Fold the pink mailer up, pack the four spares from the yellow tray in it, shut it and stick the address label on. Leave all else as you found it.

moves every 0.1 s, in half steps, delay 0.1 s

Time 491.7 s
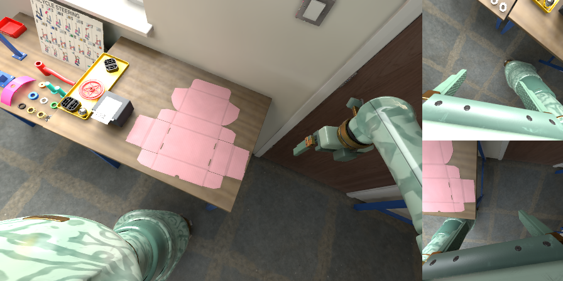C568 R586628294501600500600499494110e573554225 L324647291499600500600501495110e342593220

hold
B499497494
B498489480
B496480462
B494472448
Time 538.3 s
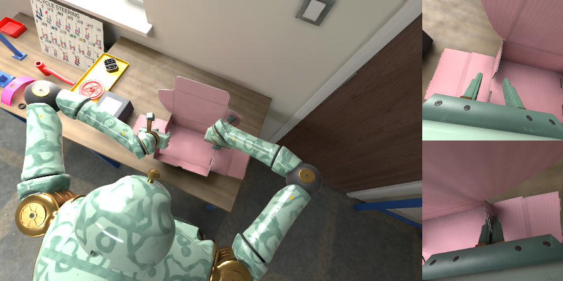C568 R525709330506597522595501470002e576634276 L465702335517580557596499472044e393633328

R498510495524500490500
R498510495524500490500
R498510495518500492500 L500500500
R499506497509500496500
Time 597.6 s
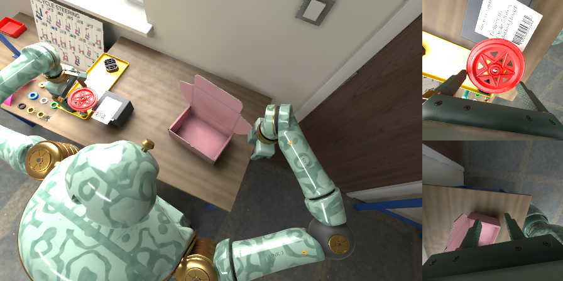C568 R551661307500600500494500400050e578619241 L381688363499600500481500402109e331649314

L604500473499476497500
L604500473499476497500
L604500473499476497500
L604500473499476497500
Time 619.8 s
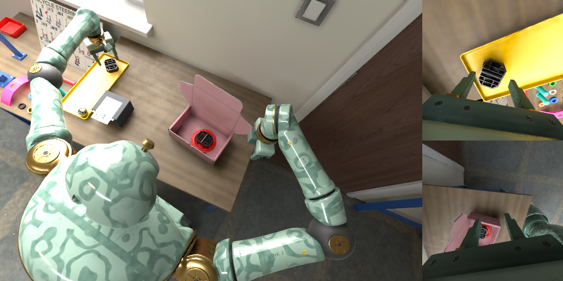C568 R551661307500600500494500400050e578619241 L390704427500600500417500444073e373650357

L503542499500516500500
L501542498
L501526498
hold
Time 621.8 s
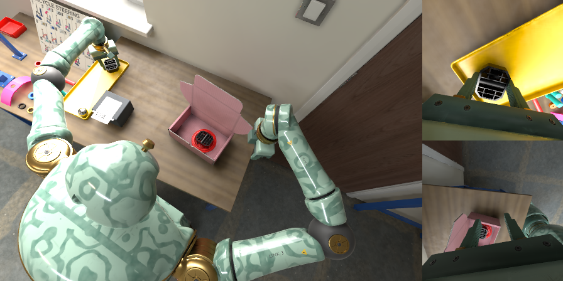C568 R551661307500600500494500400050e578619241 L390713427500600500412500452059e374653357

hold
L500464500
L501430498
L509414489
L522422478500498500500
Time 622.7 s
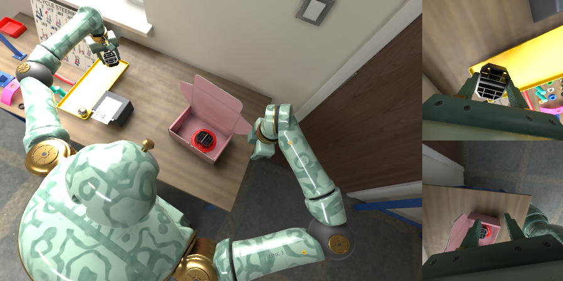C568 R551661307500600500494500400050e578619241 L400695419500600501414500448059e367647355

L579492423498490499500
L582494422498490499500
L582494422498490499500
L582494422498490499500
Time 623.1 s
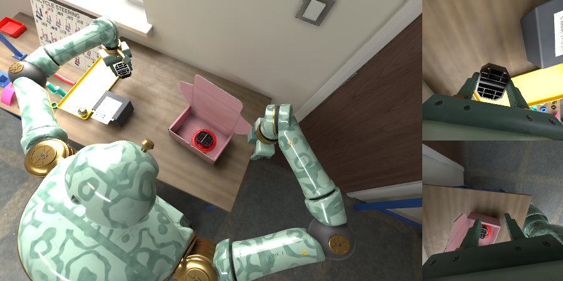C568 R551661307500600500494500400050e578619241 L417693403500600501418500442059e365645353

L582492422498490499500
L581492424497488501500
L581494424497488501500
L582494422498490499500
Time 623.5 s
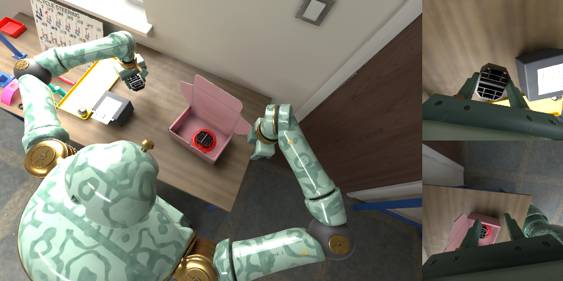C568 R551661307500600500494500400050e578619241 L434692387499600501423500436059e370643356

L582492422499490497500
L581492424498490499500e560476520
L580492425498490499500
L581492428500490500500
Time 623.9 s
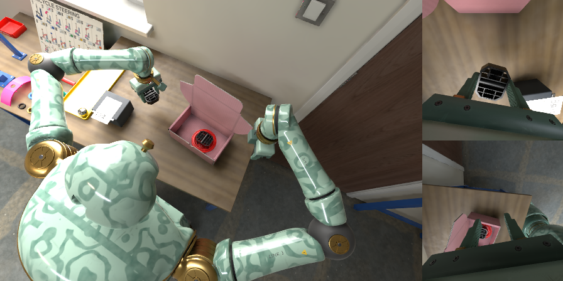C568 R551661307500600500494500400050e578619241 L452690371500600500429500430059e381640360

L584494430500490500500
L589496435498490499500
L592498441498490499500
L594498447498490499500
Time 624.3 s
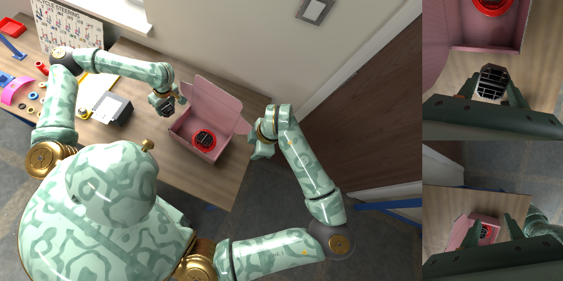C568 R551661307500600500494500400050e578619241 L470689356499600500434500425059e399635363

L595498448501490498500
L597498449501490498500
L597498449501490498500
L594502449499490497500
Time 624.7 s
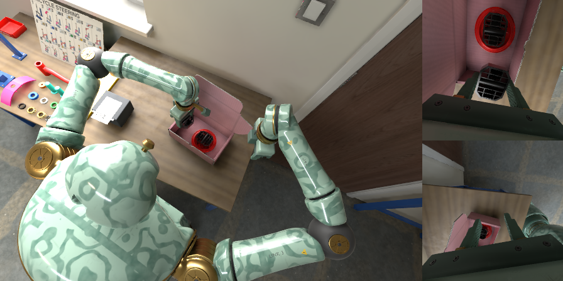C568 R551661307500600500494500400050e578619241 L491689345499600500440500420059e422632361

L584512455499492497500
L568526464501494498500
L541550479501496498500
L516570493
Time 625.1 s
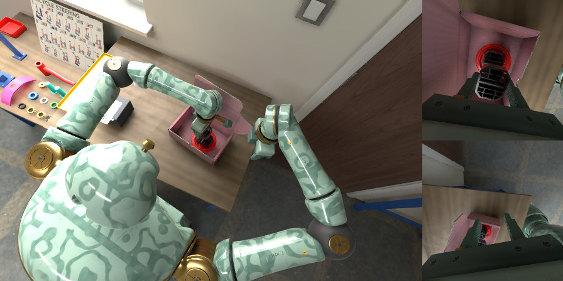C568 R551661307500600500494500400050e578619241 L509692335499600500445500416059e440633354

L502566501
L497546501
L498522499
hold
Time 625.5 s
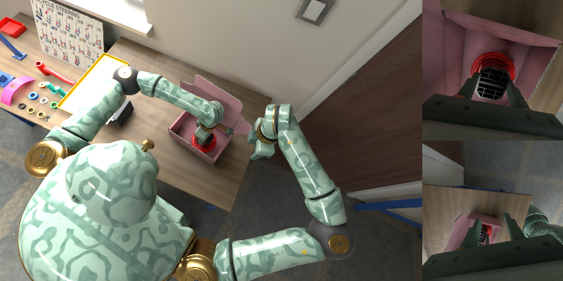C568 R551661307500600500494500400050e578619241 L511705335500600500446500416059e443641354

hold
L500502500500500500497
L500502500500500500512
hold
hold
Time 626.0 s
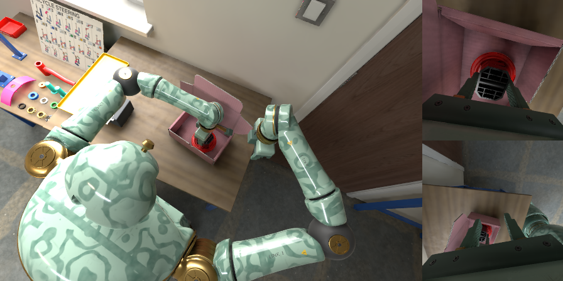C568 R551661307500600500494500400050e578619241 L511706334500600500446500416061e443642354

hold
L498490499
L498454499
L496418500
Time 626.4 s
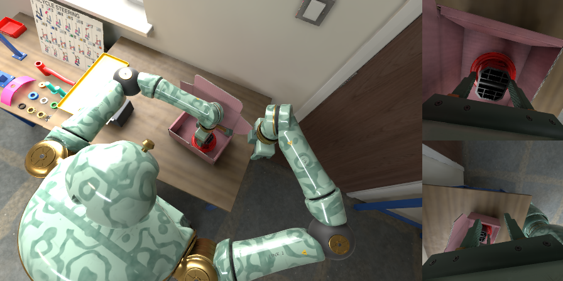C568 R551661307500600500494500400050e578619241 L511706335500600500446500416071e443642354

L470422504500496500500
L442448509500494500500
L418476516499492502500
L401492518499488502497
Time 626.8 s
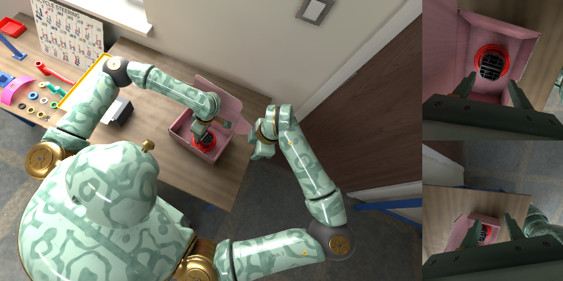C568 R551661307500600500494500400050e578619241 L505691335500600501448501415071e436632356

L394498519499488502500
L391498520499488502500
L391500520499488502500
L392500518499488502500
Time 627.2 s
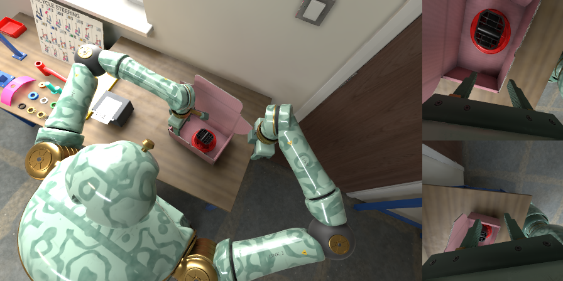C568 R551661307500600500494500400050e578619241 L484690339501600500455500411068e415629361

L392500518499488502500
L391500520499488502500
L393500521501488503500
L394500519501488503497
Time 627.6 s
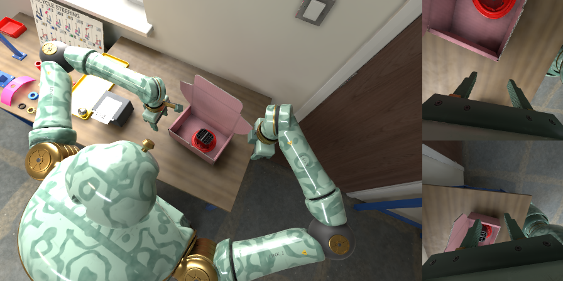C568 R551661307500600500494500400050e578619241 L461690344501600500463500407068e391630361

L392500518499488502500
L392500518499490502500
L392500518499490502500
L394500519501488503500
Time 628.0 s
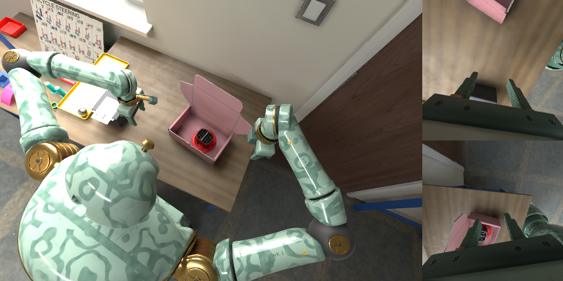C568 R551661307500600500494500400050e578619241 L438690348501600500471500404065e366634353

L394500519501488503500
L394500519499488502497
L391500520499488502497
L391498520501488503500
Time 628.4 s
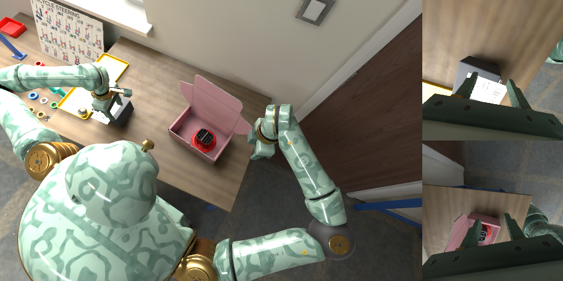C568 R551661307500600500494500400050e578619241 L416690352501600500479500402062e345642337

L394498519501488503500
L394500519501488503500
L394502519499488502500e467536420
L396504518499488502500e476536432
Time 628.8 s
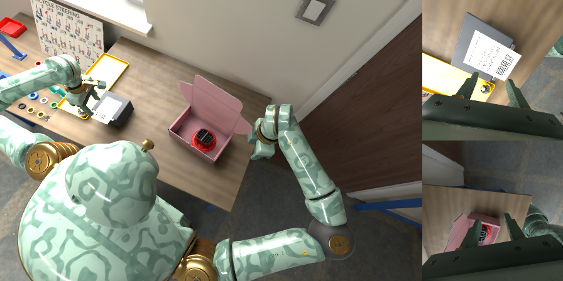C568 R551661307500600500494500400050e578619241 L393689356501600500488500401062e333650318

L413518516501490503500
L434536512501494503500
L460560506
L483570502e501540478
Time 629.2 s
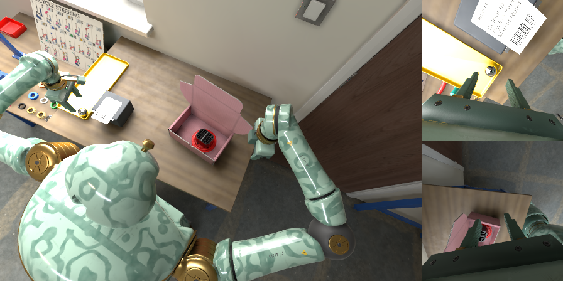C568 R551661307500600500494500400050e578619241 L375693359500600500494500400062e329657306

L496548500502498501500e505528491
hold
hold
L498500499500500500500
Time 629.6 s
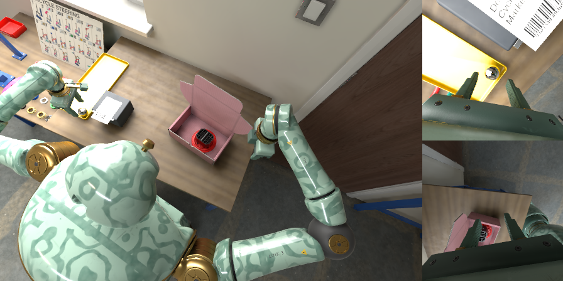C568 R551661307500600500494500400050e578619241 L373703359500600500495500400062e330662303

hold
hold
L501498498
hold
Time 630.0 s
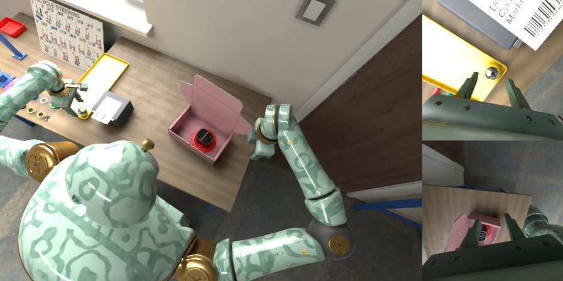C568 R551661307500600500494500400050e578619241 L373704359500600500495500400062e330662303

L500506500
L502518501
L503526499
L503528499
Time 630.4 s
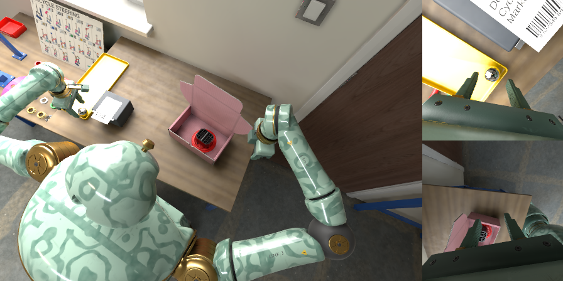C568 R551661307500600500494500400050e578619241 L373706359500600500495500400062e330662303

L502520505
L500508516e506506515
L500500525
L501500528
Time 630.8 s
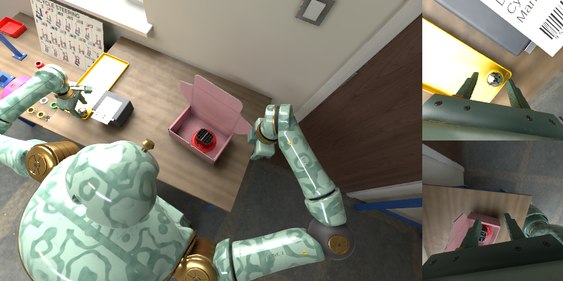C568 R551661307500600500494500400050e578619241 L374710362500600500495500400062e330664304

L502506522
L500518509
L499522502
hold
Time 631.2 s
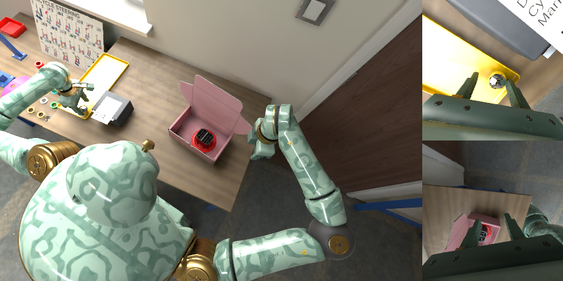C568 R551661307500600500494500400050e578619241 L374712365500600500495500400062e331663308

hold
hold
L501500498500500500497
hold
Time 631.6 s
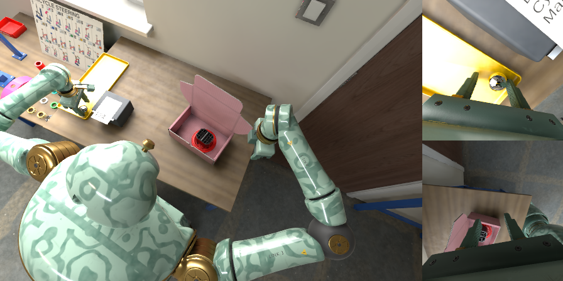C568 R551661307500600500494500400050e578619241 L374713365500600500495500400059e331663308

L500498500500500500497
hold
L498500499500500500497
hold
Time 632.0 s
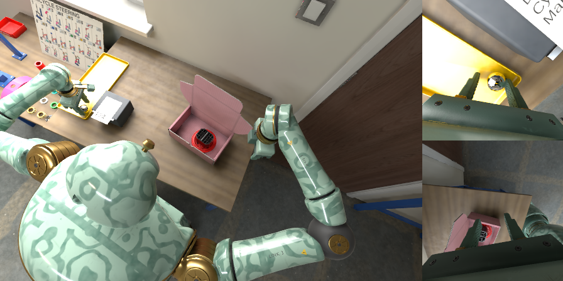C568 R551661307500600500494500400050e578619241 L374713365500600500495500400053e331663308

L501500498500500500497
L501498498
L500498500500500500497
hold
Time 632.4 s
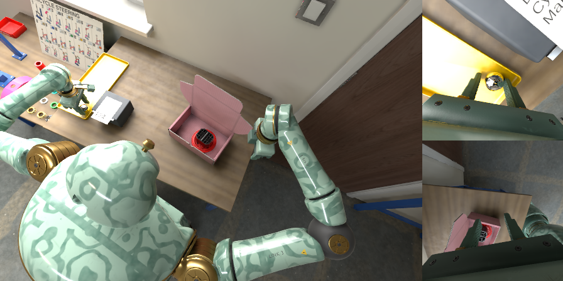C568 R551661307500600500494500400050e578619241 L374713365500600500495500400047e331663308

L498500499500500500497
hold
L500498500500500500497
hold
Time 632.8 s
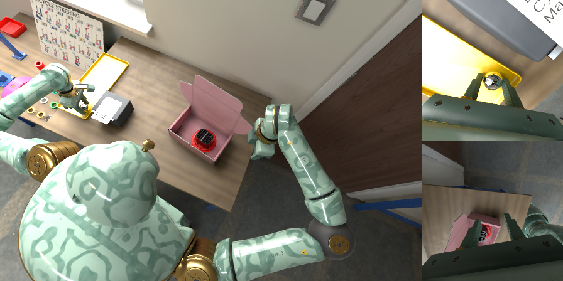C568 R551661307500600500494500400050e578619241 L374713365500600500495500400041e331663308

L501500498500500500497
Le501506498
L498500499500500500497
hold
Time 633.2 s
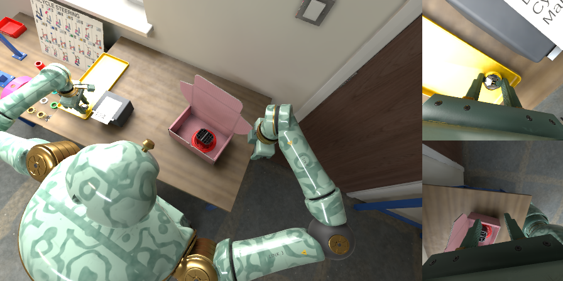C568 R551661307500600500494500400050e578619241 L374713365500600500495500400039e331663308

L500500500500500500497
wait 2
L500466500
L501432498e498480508
L501410498e498472512
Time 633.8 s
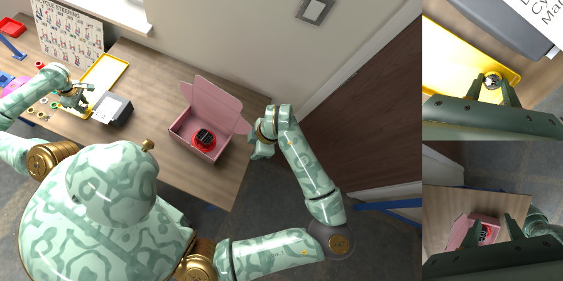C568 R551661307500600500494500400050e578619241 L374711365500600500495500400039e331663308

L505404498e500466521
L528422495
L555446492
L580472487
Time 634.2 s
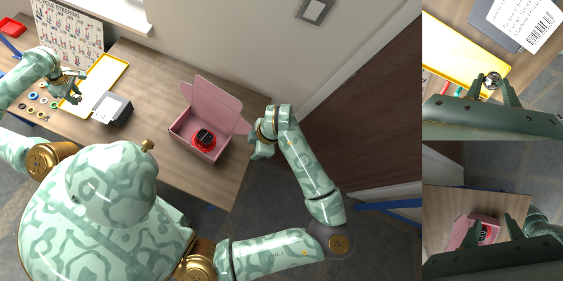C568 R551661307500600500494500400050e578619241 L376692365500600500495500400039e331656312

L597490485
L604498485
L605500483
L605500483
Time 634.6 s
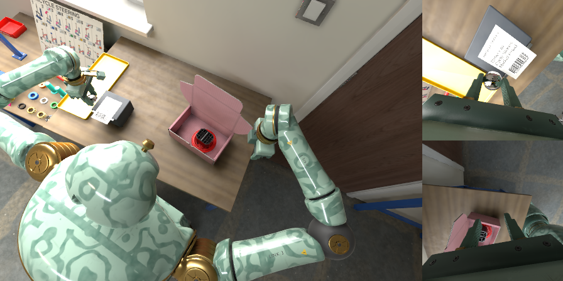C568 R551661307500600500494500400050e578619241 L396689362499600500495500400039e336648325

L605500483
L605500483e570458575
L605500483e578456570
L605498483e585460565
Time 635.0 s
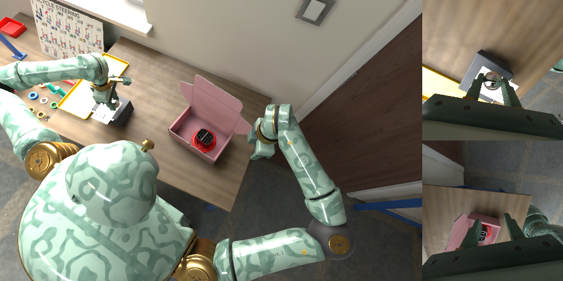C568 R551661307500600500494500400050e578619241 L418689359499600500495500400039e349640341

L606500486e592466560
L606500486
L606500486
L607498484
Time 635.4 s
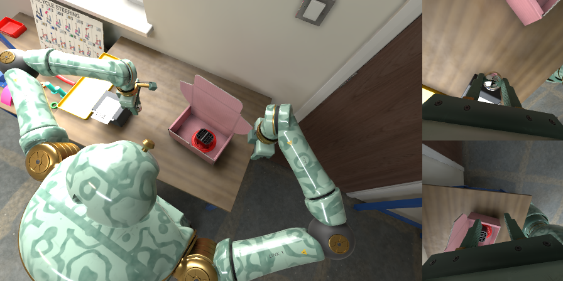C568 R551661307500600500494500400050e578619241 L441689356499600500495500400039e370632355

L607498484
L606500486
L606500486
L606498486
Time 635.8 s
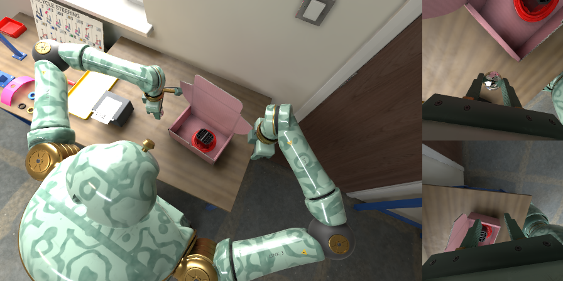C568 R551661307500600500494500400050e578619241 L464689352499600500495500400039e393628361

L604500485
L595508486
L579520489
L550546496
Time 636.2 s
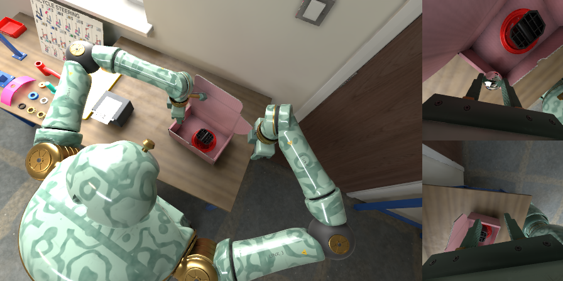C568 R551661307500600500494500400050e578619241 L486690349499600499495499400039e416627361

L522570498
L504582502
L499582502
L500564500
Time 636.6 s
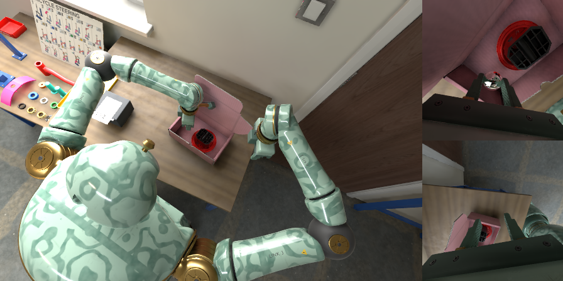C568 R551661307500600500494500400050e578619241 L493704348499600500495500400039e423636361

L500542500
L497520501
hold
hold
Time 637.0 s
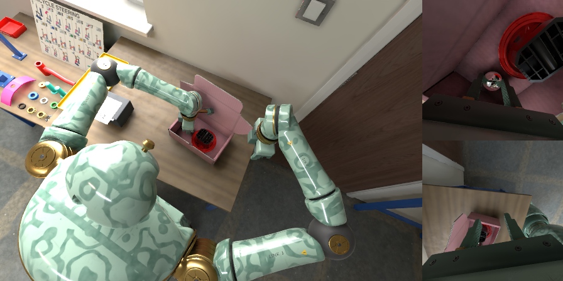C568 R551661307500600500494500400050e578619241 L493713348500600500495500400039e424642361

L498506499500500500512
hold
hold
hold
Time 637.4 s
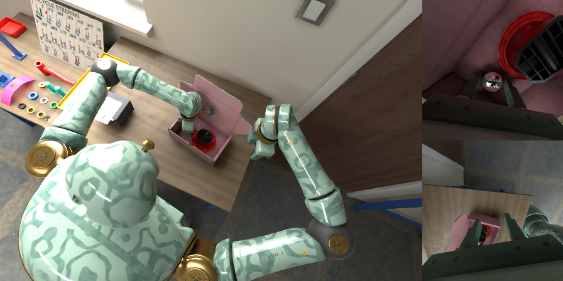C568 R551661307500600500494500400050e578619241 L493714348500600500495500400051e424643361

L498490499
L499454502
L499416502
L497398501
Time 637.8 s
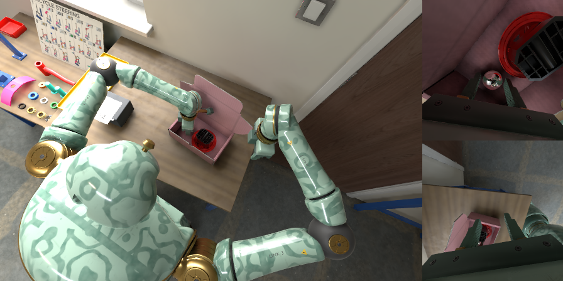C568 R551661307500600500494500400050e578619241 L493710349500600500495500400051e423640361

L491402504498498499497
L471420516493494492500
R496494503500502500500 L449436527486492483497
R480464523500506500500 L432446536482490479500
